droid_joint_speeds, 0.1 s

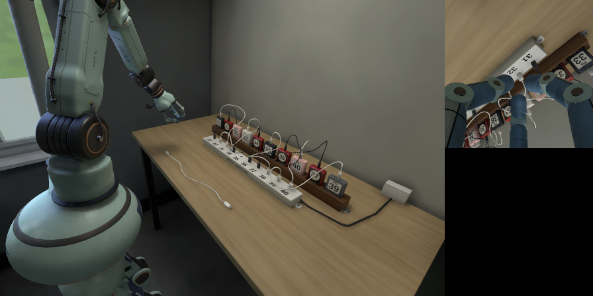R joints -47 16 124 -70 30 90, 405 280 189, 56 -2 -83, 80 28 53, 15, tips 0 -15 147, 13 8 146, -14 7 146. Torso joints 314. Base. Camera -3 -620 556, 53 70 -48, 81 -59 3

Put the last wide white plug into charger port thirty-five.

[0.35, -0.04, 0.03, 0.74, -0.09, -1.48, 0.90, 0.000, 0.000, 0.000, 0.000, 0.000, 0.000, 0.000, 0.000, 0.000, 0.000, 0.000, 0.000, 0.00]
